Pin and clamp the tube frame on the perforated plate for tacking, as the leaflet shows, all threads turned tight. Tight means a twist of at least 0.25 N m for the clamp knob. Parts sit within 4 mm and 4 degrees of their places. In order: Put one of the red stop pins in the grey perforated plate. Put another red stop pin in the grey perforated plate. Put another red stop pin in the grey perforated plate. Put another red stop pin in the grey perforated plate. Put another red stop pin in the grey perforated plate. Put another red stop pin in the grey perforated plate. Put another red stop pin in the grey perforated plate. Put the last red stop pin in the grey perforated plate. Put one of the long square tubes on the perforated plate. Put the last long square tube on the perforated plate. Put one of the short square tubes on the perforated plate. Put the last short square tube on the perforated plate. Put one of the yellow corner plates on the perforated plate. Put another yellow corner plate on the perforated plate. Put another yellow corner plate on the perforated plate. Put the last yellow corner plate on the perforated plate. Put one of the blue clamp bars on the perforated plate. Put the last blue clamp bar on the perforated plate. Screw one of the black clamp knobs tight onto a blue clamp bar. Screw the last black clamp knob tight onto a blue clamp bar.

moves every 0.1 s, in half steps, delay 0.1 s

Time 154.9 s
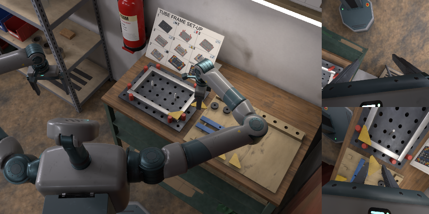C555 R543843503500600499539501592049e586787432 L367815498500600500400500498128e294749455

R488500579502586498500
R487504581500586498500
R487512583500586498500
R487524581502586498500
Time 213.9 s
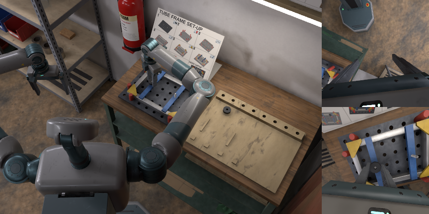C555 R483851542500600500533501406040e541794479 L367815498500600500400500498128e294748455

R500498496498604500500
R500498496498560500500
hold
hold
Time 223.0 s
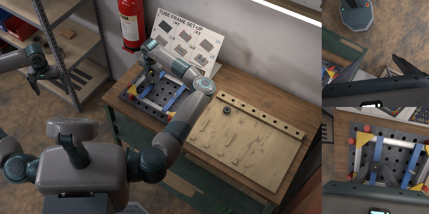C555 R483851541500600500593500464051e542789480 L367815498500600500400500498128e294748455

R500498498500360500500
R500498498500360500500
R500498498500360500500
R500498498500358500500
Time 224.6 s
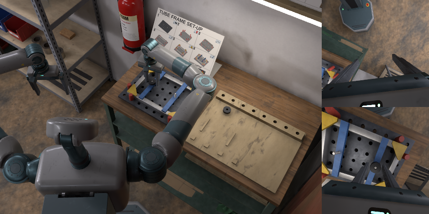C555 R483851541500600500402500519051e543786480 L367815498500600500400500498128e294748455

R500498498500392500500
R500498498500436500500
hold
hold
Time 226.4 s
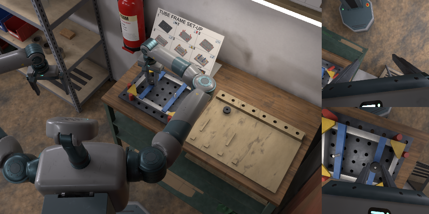C555 R483851541500600500422500562040e542786480 L367815498500600500400500498128e294748455

R502500498500642500500
R502500496500642500500
R502500496500642500500
R502500496500642500500
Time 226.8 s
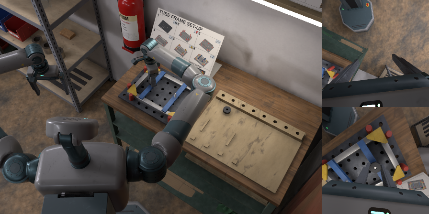C555 R483851541500600500494500600040e542787480 L367815498500600500400500498128e294748455

R502500496500640500500e498500502
R502500496500640500500
R502500496500640500500
R502500496500642500500
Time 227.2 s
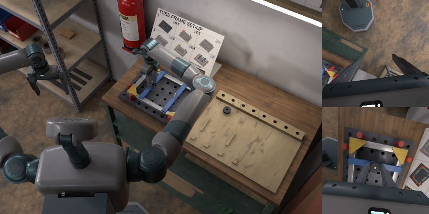C555 R483851542500600500569500572040e542787480 L367815498500600500400500498128e294749455

R503498494500642500500
R503498494500642500500
R503498494500642500500
R503498494500642500500
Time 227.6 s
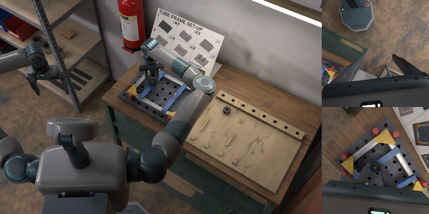C555 R483851542500600500600500497040e542788480 L367815499500600500400500498128e294749455

R501498494500640500500
R501498494500640500500
R501498494500640500500
R500498496500642500500
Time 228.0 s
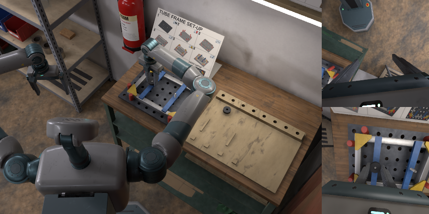C555 R483851542500600500565500424040e542790480 L367815499500600500400500498128e294749455

R500498496500642500500
R500498496500634500500
R500498496500596500500
hold
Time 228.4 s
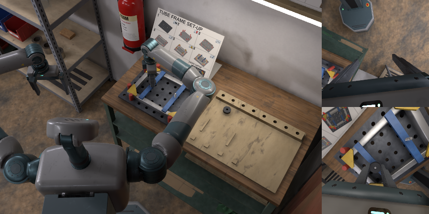C555 R483851541500600500491500400040e542791480 L367815498500600500400500498128e294749455

hold
hold
hold
R500498496500500500511
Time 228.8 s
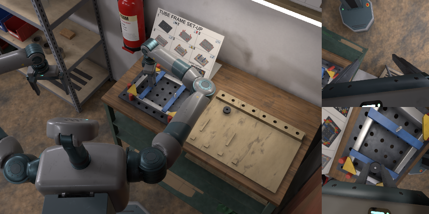C555 R483851541500600500477500403040e542792480 L367815498500600500400500498128e294749455

hold
hold
hold
R500498498500492500500
R500498498500454500500
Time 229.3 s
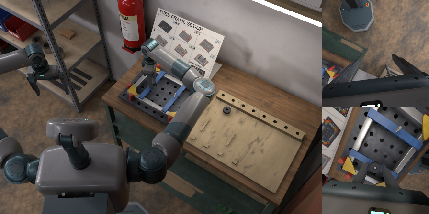C555 R483851541500600500477500403051e542792479 L367815498500600500400500498128e294749455

R500498498500410500500
R500498498500376500500
R500498498500364500500
R500498498500360500500
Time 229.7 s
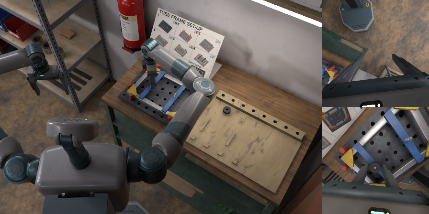C555 R483851541500600500528500404051e542791480 L367815498500600500400500498128e294749455

R500498498500360500500e496488504
R500498498500358500500
R500498498500358500500
R500498498500358500500
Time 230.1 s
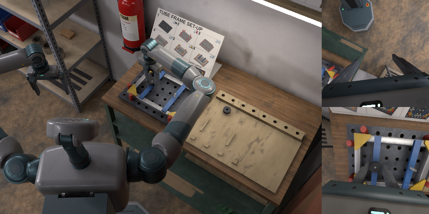C555 R483851541500600500590500456051e542789480 L367815498500600500400500498128e294748455

R500498498500360500500
R500498498500360502500
R500498498500360502500
R500498498500358500500
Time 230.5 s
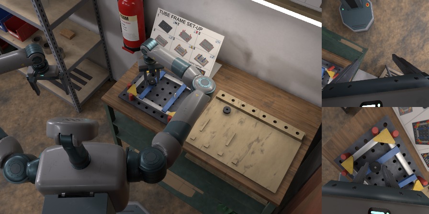C555 R483851541500600500593500537051e542788480 L367815498500600500400500498128e294748455

R500498498500358500500
R500498498500358500500
R500498498500360500500
R502498498500360500500
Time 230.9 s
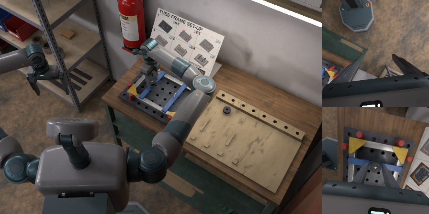C555 R483851541500600500535500594051e542787480 L367815498500600500400500498128e294748455

R500498496500360500500
R500498496500358500500
R500498498500358500500
R500498498500358500500
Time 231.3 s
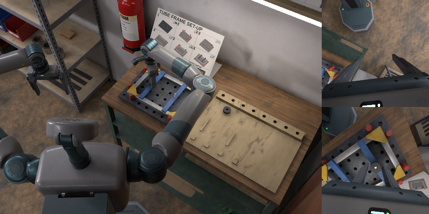C555 R483851541500600500455500589051e542787480 L367815498500600500400500498128e294748455

R500498498500360500500e496488504
R500498498500360500500
R500496498500360500500
R500498498500362500500
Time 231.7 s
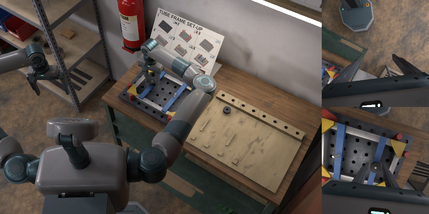C555 R483851541500600500404500527051e543785480 L367815498500600500400500498128e294749455

R500498498500396500500
R500498498500440500500
hold
hold
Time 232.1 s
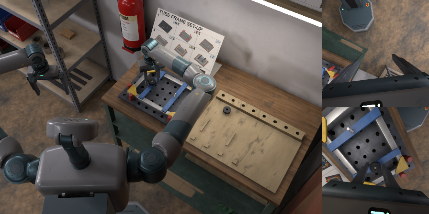C555 R483851541500600500404500472051e542785480 L367815498500600500400500498128e294749455

hold
hold
R500498498500500500460
R500498498500500500460
R500498498500500500460
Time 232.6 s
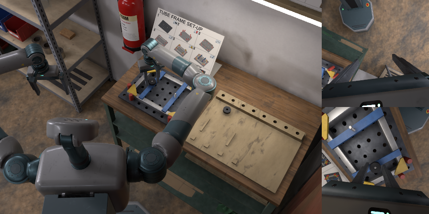C555 R483851541500600500404500471040e542785480 L367815498500600500400500498128e294749455

R500498498500500500490
R500498498500518500490
R500498498500560500490
R500500498500604500500
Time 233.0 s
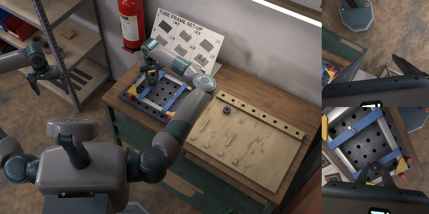C555 R483851541500600500402500482040e542785480 L367815498500600500400500498128e294749455

R502500498500630500500
R502500498500638500500
R502500498500640500500
R502500498500642500500
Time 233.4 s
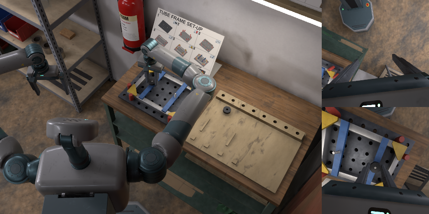C555 R483851541500600500417500556040e542786480 L367815498500600500400500498128e294749455

R502500498500642500500
R502500496500642500500
R502500496500642500500
R502500496500642500500
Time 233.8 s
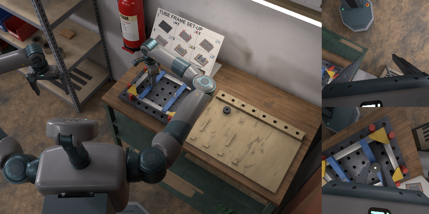C555 R483851541500600500486500599040e542787480 L367815498500600500400500498128e294749455

R502500496500642500500
R502500496500642500500e496504502
R502500496500642500500
R502500496500642500500
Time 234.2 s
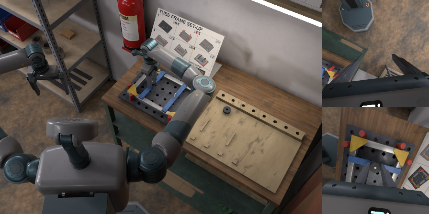C555 R483851542500600500564500577040e542788480 L367815499500600500400500498128e294748455

R502500496500642500500
R502500496500642500500
R502500496500642500500
R503500494500642500500
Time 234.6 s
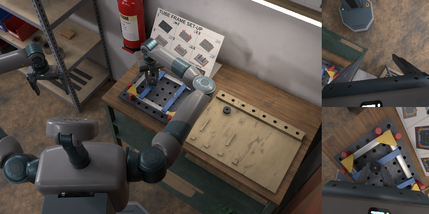C555 R483851542500600500600500504040e542789480 L367815498500600500400500498128e294748455

R503500494500636500500
R501500494500622500500e496504502
R500500496500608500500
R500500496500592500500
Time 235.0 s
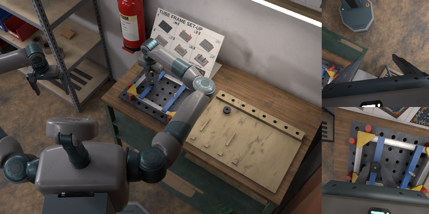C555 R483851542500600500577500436040e542790480 L367815499500600500400500498128e294748455

R500500496500580500500
R500498496500568500500
R500498496500558500500
R500498496500546500500
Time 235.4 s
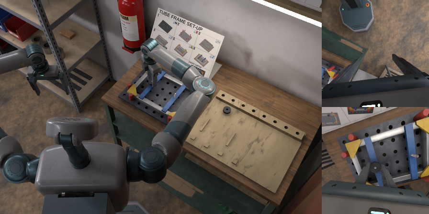C555 R483852542500600500543500410040e542790480 L367815498500600500400500498128e294748455

R500498496500534500500
R500498496500522500500
hold
hold
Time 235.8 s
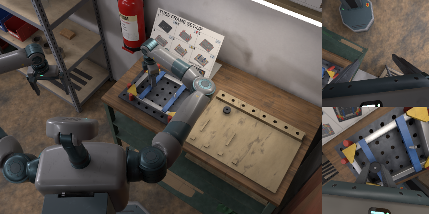C555 R483852542500600500529500404040e542791480 L367815498500600500400500498128e294748455

hold
R500498496500502500512
hold
hold
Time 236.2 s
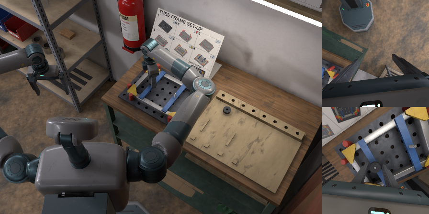C555 R483852541500600500528500404052e542791480 L367815498500600500400500498128e294748455

R500484498
R502468498500498500504
R513454493500490500500
R532452485500480500500
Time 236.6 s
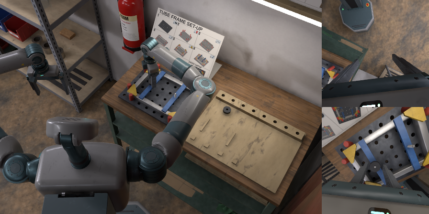C555 R484848541500600500530500405056e542789480 L367815499500600500400500498128e294748455

R567462473500462500500
R601474460500444500500
R626488451500430500500
R634496446500422500500
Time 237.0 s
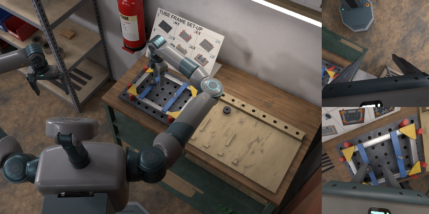C555 R498843536500600500555500417056e554786472 L367815498500600500400500498128e294748455

R632498448500418500500
R628498449498416500500
R624498451498414500500
R622498451498414500500
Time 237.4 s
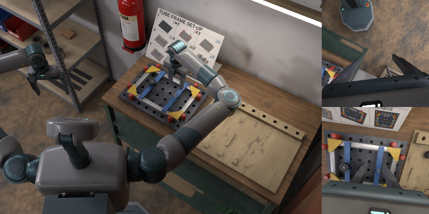C555 R520843527500600500588500453056e569786458 L367815498500600500400500498128e294748455

R620498452500414500500
R618498452500414500500
R618498452500414500500
R618498452500414498500
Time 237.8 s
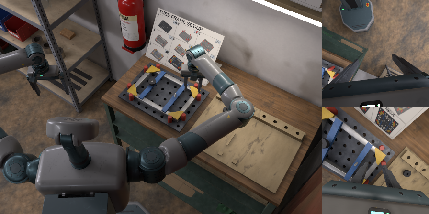C555 R540843520499600500600501501056e579785444 L367815498500600500400500498128e294748455

R620498452500414498500
R622498451500414498500
R626504449500416500500
R628516449500416500500
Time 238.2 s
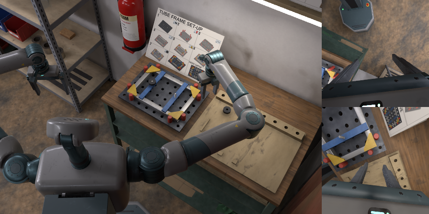C555 R561843512500600500587500550056e587784430 L367815498500600500400500498128e294748455

R618540452500420498500
R601564460500426498500
R567574471500440498500
R538570484500454498500
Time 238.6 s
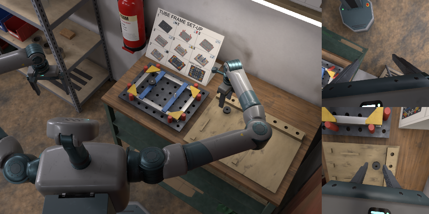C555 R579852505500600500558500582056e590785420 L367815498500600500400500498128e294748455

R515548492500472498500
hold
hold
hold
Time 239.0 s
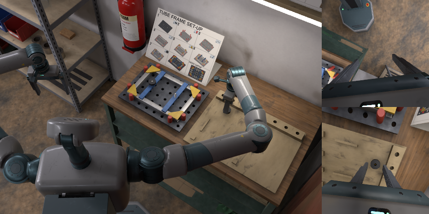C555 R582859504500600500547500588056e591786419 L367815499500600500400500498128e294748455

hold
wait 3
R494496499
hold
hold
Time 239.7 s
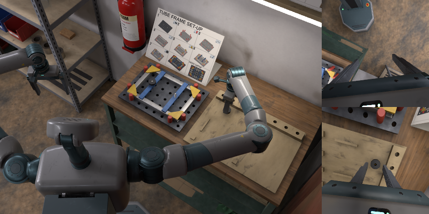C555 R581859504500600500547500588056e591786419 L367815498500600500400500498128e294748455

hold
hold
R498508498
R500518498
R500528496
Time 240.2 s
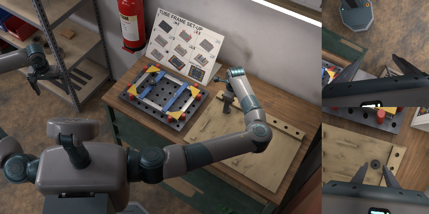C555 R581859504500600500547500588056e590787419 L367815498500600500400500498128e294748455

R498532498e497504510
R498526498e497504510
R498518498e499498508
Re497504506
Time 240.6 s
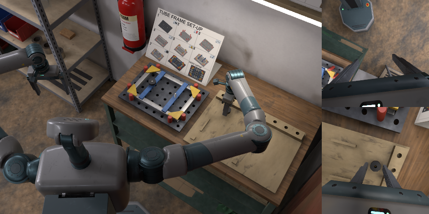C555 R581865504500600500547500588056e590787420 L367815498500600500400500498128e294748455

R498500498500500500460
R498498498500500500460
R498500498500500500460
R498500498500500500490
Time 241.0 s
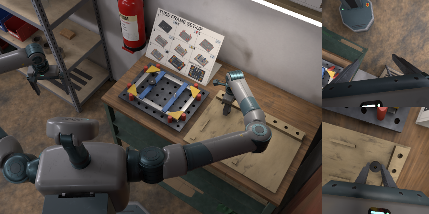C555 R581865504500600500547500588041e590787420 L367815498500600500400500498128e294748455

R498496498500500500490
R498482498500500500490
R496462498500498500500
R494428499500482500500
R488402501500464500500
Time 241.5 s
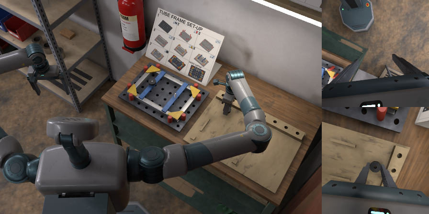C555 R581862504500600500547500589041e591786419 L368815499500600500400500498128e294748455

R471394505500442500500
R453402509500428500500
R432424513500418500500
R420444516500414500500e487486543
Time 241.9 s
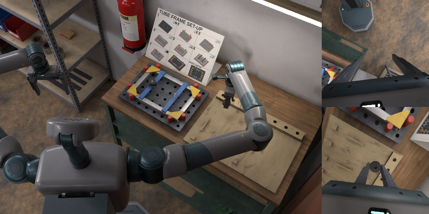C555 R576846505500600501514499599041e590783421 L367815498500600500400500498128e294748455

R414464517498414500500
R412478519498414500500
R410486519500416500500
R410494519500416500500
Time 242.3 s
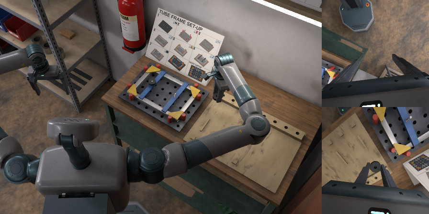C555 R562840509500600500464500593041e587782429 L367815499500600500400500498128e294748455

R412496517500416500500
R412498517500414500500
R412498519500414500500
R410498519500414502500
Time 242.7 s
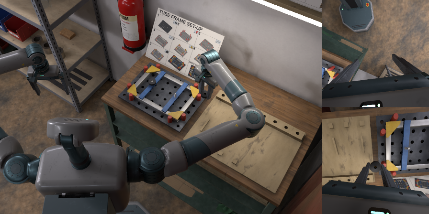C555 R547840512500600500423500564041e583783437 L367815498500600500400500498128e294748455

R407496520500416502500e465498561
R405496520500416502500
R399496521500416500500
R397498521502416500500
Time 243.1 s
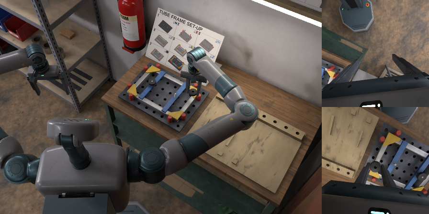C555 R532840516500600500402500519041e577783447 L367815498500600500400500498128e294749455

R401502520502424500500
R416506517502438500500
R445514510500460500500
R471518505500480500500
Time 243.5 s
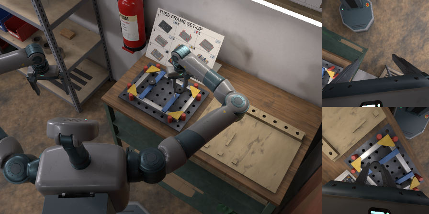C555 R516841519500600500403500477041e571784456 L367815499500600500400500498128e294749455

R490516499
hold
hold
hold
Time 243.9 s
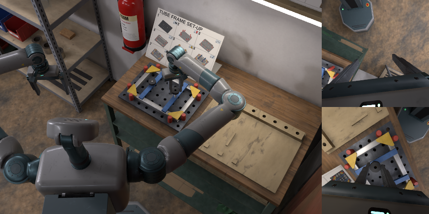C555 R514843520500600500404500471041e570785457 L367815498500600500400500498128e294749455

R500498498500498500500
hold
hold
hold
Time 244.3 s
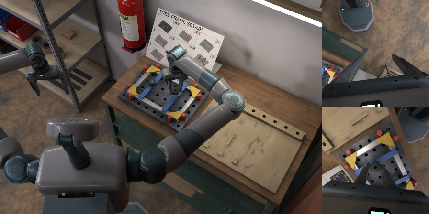C555 R514843520500600500404500471041e570785457 L367815498500600500400500498128e294749455

hold
R500500500
R500504500
R500508500
R498510498
R498510498
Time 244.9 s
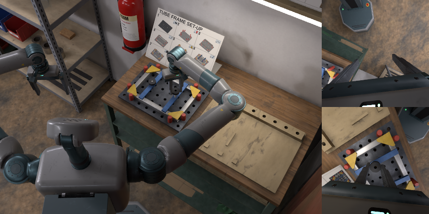C555 R514845520500600500404500471041e570786457 L367815498500600500400500498128e294749455

R498512498
R500512498
R500512498
R500512498
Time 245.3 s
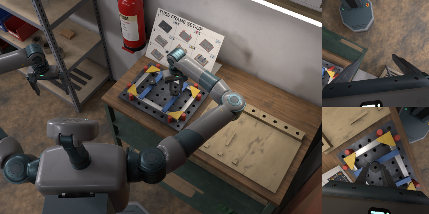C555 R514847520500600500404500471041e570787456 L367815498500600500400500498128e294749455

R500512498
R500512498
R498510498
hold
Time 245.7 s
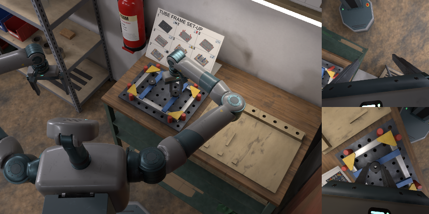C555 R514850520500600500404500470041e570788456 L367815498500600500400500498128e294749455

hold
R500500498500546500500
R500500498500594500500
R500500496500630500500e500500500
